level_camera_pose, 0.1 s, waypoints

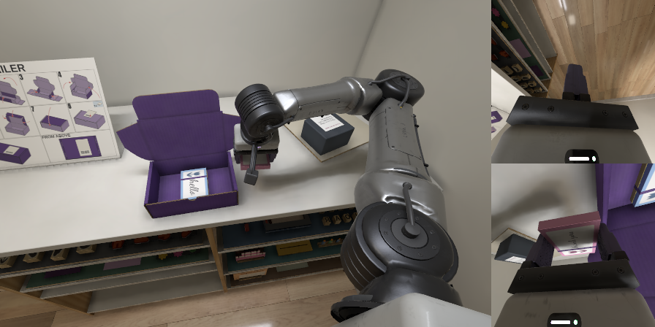R 23 403 395, -1 96 29, -100 1 -6, 74. L -308 379 -84, 0 100 0, -28 0 -96, 0. Base. Head -72 48. Camera 531, 0 74 67, 100 0 0
R506601349499596529400501494074 L423595229500600500472500404000 B500500500 E500500

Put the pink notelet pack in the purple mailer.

R485601344495596529402500482070 L423595229500600500471500404000 E505500
